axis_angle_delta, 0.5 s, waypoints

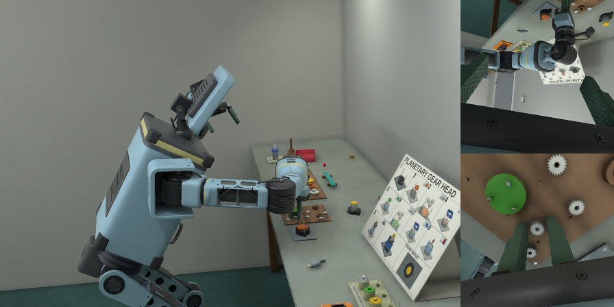R 528 -82 818, 0 1 -100, 76 -65 -1, 24. L 325 152 1154, 29 -73 -62, 95 29 11, 110. Base. Camera -54 -1865 1645, 18 94 -29, 97 -22 -8

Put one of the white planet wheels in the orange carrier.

right position: 0.0 -0.1 0.5; gripper: 0.0
